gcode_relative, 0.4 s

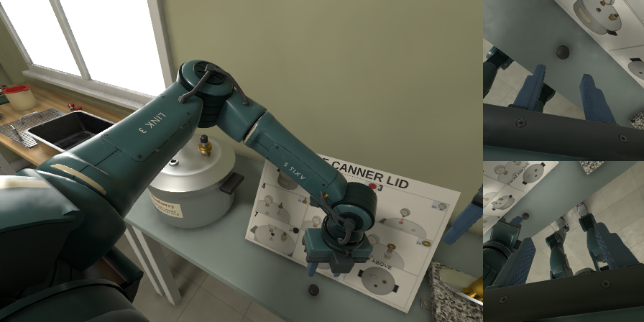R 393 -128 1156, 0 0 -100, -32 -95 0, 75. L 396 36 935, 0 0 -100, 56 -83 0, 44. Base. Head 35 38. Camera 100 49 1417, 65 45 -61, 57 -82 0

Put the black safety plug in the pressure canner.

T2 G91 G1 X-0.1 Y-0.6 Z-53.7
